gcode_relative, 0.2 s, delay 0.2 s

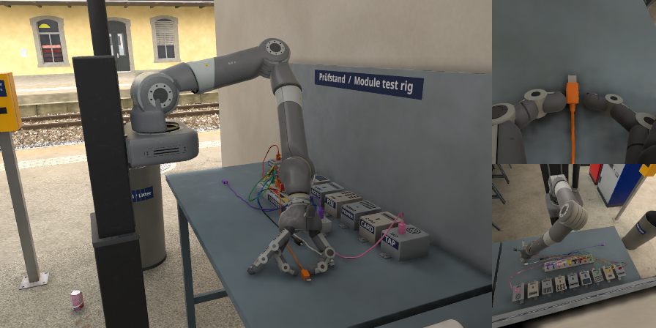R 320 -410 7, -25 -59 -77, -95 29 9, 22, tips 0 -22 155, 30 124 157, 0 24 161, -30 127 155. Base. Camera -128 -1163 554, 36 89 -28, 93 -38 -3

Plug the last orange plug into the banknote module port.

G91 G1 X0.0 Y0.0 Z0.0 A0.0 B0.0 C0.0 S13.6
M100 (thumb) 0.0 1.2 -0.9
M100 (middle) 0.0 -2.2 0.0
